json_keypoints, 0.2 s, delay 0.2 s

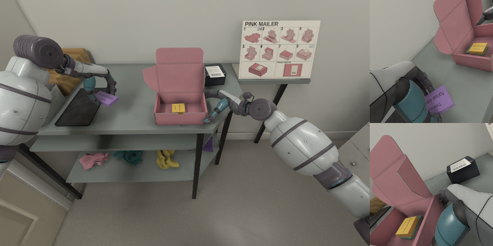R 808 -79 33, -3 89 -46, 100 4 2, 119, tips 21 -26 145, 30 142 146, 7 136 152. L 787 326 113, 1 0 -100, -89 45 -1, 49, tips 21 -19 153, 30 -89 154, 6 -89 154. Base. Head 0 46. Camera 230 0 527, 70 0 -72, 0 -100 0
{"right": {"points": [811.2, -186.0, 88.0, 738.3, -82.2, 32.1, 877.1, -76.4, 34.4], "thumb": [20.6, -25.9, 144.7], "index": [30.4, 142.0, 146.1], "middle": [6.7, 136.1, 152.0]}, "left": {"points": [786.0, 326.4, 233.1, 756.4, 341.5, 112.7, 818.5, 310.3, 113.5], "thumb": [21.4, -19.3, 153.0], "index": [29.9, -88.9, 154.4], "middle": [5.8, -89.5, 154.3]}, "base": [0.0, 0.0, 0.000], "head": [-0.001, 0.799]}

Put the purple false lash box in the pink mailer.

{"right": {"points": [810.9, -186.2, 87.9, 737.9, -82.4, 32.0, 876.8, -76.7, 33.9], "thumb": [19.7, -21.6, 145.7], "index": [30.5, 134.7, 149.3], "middle": [6.3, 126.8, 153.6]}, "left": {"points": [790.3, 246.0, 248.6, 772.0, 263.7, 128.2, 811.5, 225.9, 129.1], "thumb": [22.3, -32.9, 151.3], "index": [29.7, -80.7, 152.7], "middle": [5.8, -85.3, 153.4]}, "base": [0.0, 0.1, 0.000], "head": [0.001, 0.797]}
